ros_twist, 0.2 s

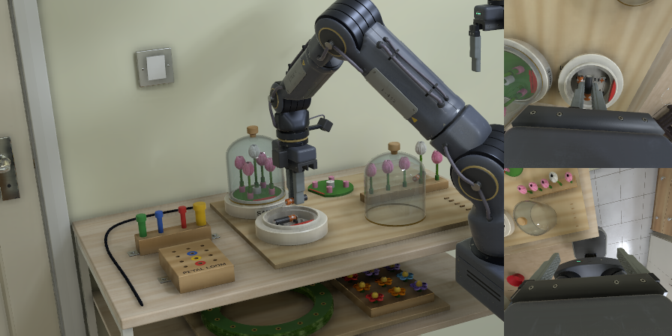R 377 -7 342, 0 0 -100, 0 -100 0, 110. L 458 433 85, 0 0 -100, -97 -23 0, 13. Base. Camera -1097 894 673, 93 -22 -30, -25 -97 -7

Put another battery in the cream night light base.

right_twist: {linear: {x: 0.000, y: 0.000, z: 0.000}, angular: {x: 0.00, y: 0.00, z: 0.00}}
right_gripper: {position: 0.110}
left_twist: {linear: {x: -0.041, y: 0.066, z: -0.037}, angular: {x: 0.00, y: -0.01, z: -0.10}}
left_gripper: {position: 0.000}
cmd_vel: {linear: {x: 0.000, y: 0.000}, angular: {z: 0.00}}
